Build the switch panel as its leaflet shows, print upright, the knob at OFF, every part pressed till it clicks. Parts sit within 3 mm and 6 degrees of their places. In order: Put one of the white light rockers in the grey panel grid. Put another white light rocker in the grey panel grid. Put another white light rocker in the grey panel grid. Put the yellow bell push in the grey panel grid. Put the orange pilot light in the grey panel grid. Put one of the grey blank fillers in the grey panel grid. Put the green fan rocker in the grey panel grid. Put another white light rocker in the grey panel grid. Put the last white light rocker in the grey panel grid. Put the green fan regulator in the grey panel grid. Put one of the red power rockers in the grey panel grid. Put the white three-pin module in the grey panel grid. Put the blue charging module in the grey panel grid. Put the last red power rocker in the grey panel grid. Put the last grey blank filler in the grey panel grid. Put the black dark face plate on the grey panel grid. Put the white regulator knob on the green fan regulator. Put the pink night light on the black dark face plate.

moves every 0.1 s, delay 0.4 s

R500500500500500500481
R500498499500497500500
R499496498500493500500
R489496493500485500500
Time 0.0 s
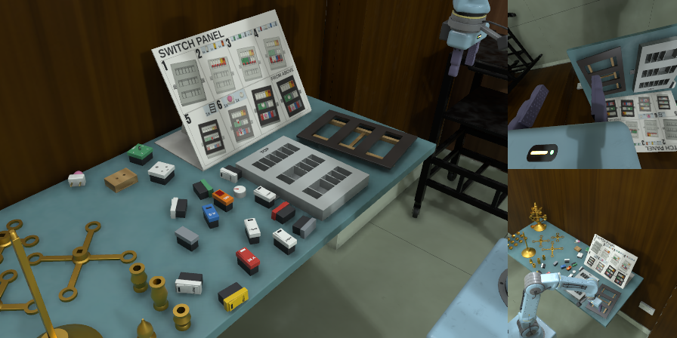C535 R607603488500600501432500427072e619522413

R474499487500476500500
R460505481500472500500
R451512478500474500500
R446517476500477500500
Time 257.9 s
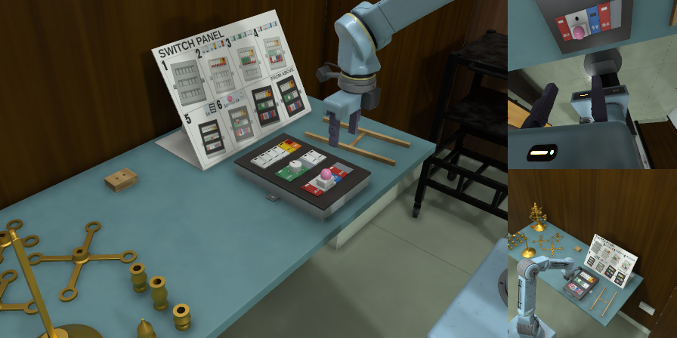C535 R549619455497600503569500573055e590527401

hold
hold
hold
hold
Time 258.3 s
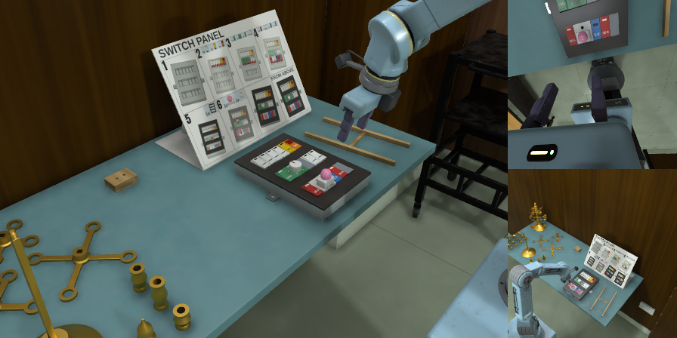C535 R552616453482597516568500573055e606521395

hold
hold
hold
hold
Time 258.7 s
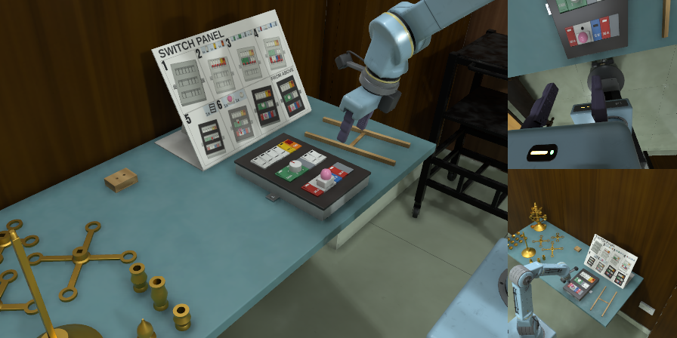C535 R552616453482597517568500573055e606521395

hold
hold
hold
hold
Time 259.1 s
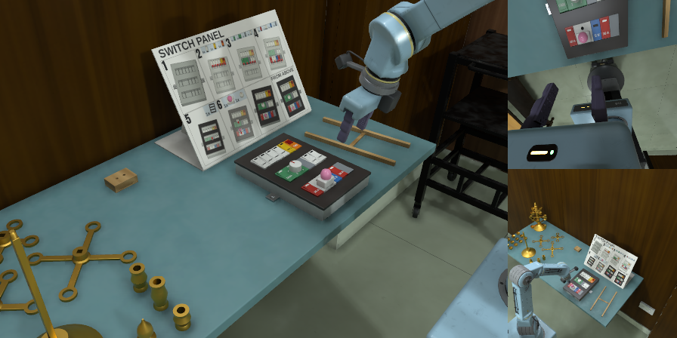C535 R552616453482597517568500573055e606521395

done
